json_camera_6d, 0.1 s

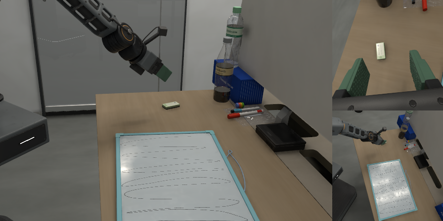R -21 -126 1153, 61 43 66, 52 41 -75, 66. Camera 532, 4 -91 -42
{"arm": {"position": [-0.021, -0.126, 1.153], "rotation": [0.593, -0.805, -0.028, 0.521, 0.409, -0.749], "gripper": 0.066}}

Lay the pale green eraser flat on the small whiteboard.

{"arm": {"position": [-0.006, -0.108, 1.203], "rotation": [0.514, -0.858, -0.010, 0.616, 0.377, -0.692], "gripper": 0.066}}
